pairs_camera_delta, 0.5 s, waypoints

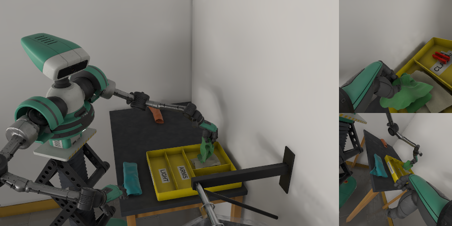R -226 367 1297, 14 74 66, 42 -64 64, 68, tips 15 5 125, 21 88 125, 4 89 126, -13 89 122, -27 89 109. L 220 159 1725, 7 88 47, -100 6 2, 1, tips 15 -34 125, 21 -50 125, 3 -50 126, -13 -47 122, -27 -48 110. Base. Camera 1069, -3 -88 -47

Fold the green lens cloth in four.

R: position x=+0 y=+0 z=+0 grip=+1 thumb thumb_x=+0 thumb_y=+0 thumb_z=+0 index index_x=+0 index_y=+0 index_z=+0 middle middle_x=+0 middle_y=+0 middle_z=+0 ring ring_x=+0 ring_y=-1 ring_z=+0 little little_x=+0 little_y=+2 little_z=+0 | L: position x=-39 y=-67 z=-12 rotation rx=-0.1 ry=+1.0 rz=-1.0 grip=-1 thumb thumb_x=+2 thumb_y=-15 thumb_z=-5 index index_x=-1 index_y=+8 index_z=-3 middle middle_x=+1 middle_y=+3 middle_z=-2 ring ring_x=+0 ring_y=+0 ring_z=+0 little little_x=+0 little_y=+0 little_z=+0 | base forward=+0 left=+0 turn_left=+0.0
